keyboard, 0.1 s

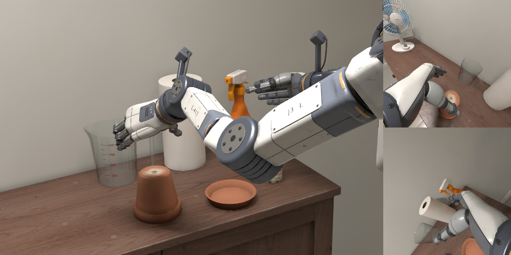R 123 489 1413, -95 20 22, 27 25 93, 96, tips 15 -12 123, 21 106 124, 4 106 125, -13 107 122, -28 104 102. L -116 524 1257, 5 75 67, 100 1 -8, 96, tips 15 12 123, 21 -106 124, 4 -106 125, -13 -107 122, -28 -104 102. Camera 1534, -2 38 92, 100 5 0

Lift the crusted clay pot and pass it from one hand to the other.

R> f3 L> f3
